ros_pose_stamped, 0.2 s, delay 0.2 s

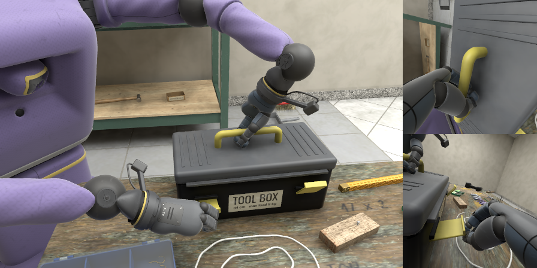R 709 115 72, 3 55 -84, 91 33 25, 0, tips 17 37 105, 26 44 106, 7 44 106. L 674 286 160, -16 -71 -69, 61 -62 49, 0, tips 17 -37 104, 26 -41 101, 7 -41 101. Camera 977 -183 509, -57 64 -51, 76 65 -3
right_pose: {position: {x: 0.7090, y: 0.1146, z: 0.0723}, orientation: {x: -0.524, y: -0.802, z: -0.248, w: 0.142}}
right_gripper: {position: 0.0000}
right_thumb: {thumb_x: 0.0168, thumb_y: 0.0369, thumb_z: 0.1046}
right_index: {index_x: 0.0263, index_y: 0.0436, index_z: 0.1060}
right_middle: {middle_x: 0.0072, middle_y: 0.0436, middle_z: 0.1060}
left_pose: {position: {x: 0.6736, y: 0.2855, z: 0.1599}, orientation: {x: 0.877, y: 0.273, z: -0.198, w: 0.343}}
left_gripper: {position: 0.0000}
left_thumb: {thumb_x: 0.0171, thumb_y: -0.0373, thumb_z: 0.1038}
left_index: {index_x: 0.0263, index_y: -0.0408, index_z: 0.1009}
left_middle: {middle_x: 0.0072, middle_y: -0.0408, middle_z: 0.1009}

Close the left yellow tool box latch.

right_pose: {position: {x: 0.6985, y: 0.1258, z: 0.1042}, orientation: {x: -0.516, y: -0.807, z: -0.250, w: 0.143}}
right_thumb: {thumb_x: 0.0214, thumb_y: 0.0657, thumb_z: 0.0880}
right_index: {index_x: 0.0263, index_y: 0.0235, index_z: 0.0926}
right_middle: {middle_x: 0.0072, middle_y: 0.0322, middle_z: 0.1001}
left_pose: {position: {x: 0.6704, y: 0.2882, z: 0.1486}, orientation: {x: 0.874, y: 0.276, z: -0.202, w: 0.345}}
left_thumb: {thumb_x: 0.0223, thumb_y: -0.0689, thumb_z: 0.0839}
left_index: {index_x: 0.0263, index_y: -0.0285, index_z: 0.0934}
left_middle: {middle_x: 0.0072, middle_y: -0.0386, middle_z: 0.1006}
